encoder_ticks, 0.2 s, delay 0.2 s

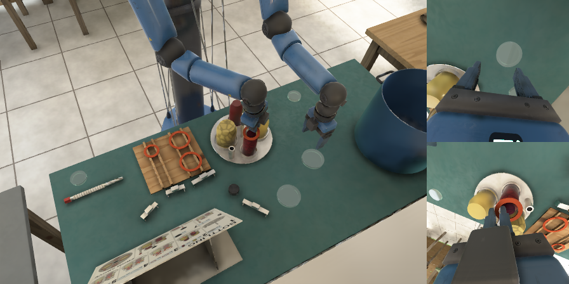R joints -27 16 84 13 -100 -1, 461 34 155, -11 20 -97, 49 -84 -22, 13. L joints 0 22 68 0 -91 -91, 570 219 113, 0 0 -100, 100 0 0, 72. Torso joints 788. Base. Camera 972 -371 1013, -50 24 -83, 44 90 0
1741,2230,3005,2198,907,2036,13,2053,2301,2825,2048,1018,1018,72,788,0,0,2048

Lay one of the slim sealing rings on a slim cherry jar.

1738,2229,3004,2197,910,2038,0,2053,2301,2825,2048,1018,1018,72,788,0,0,2048
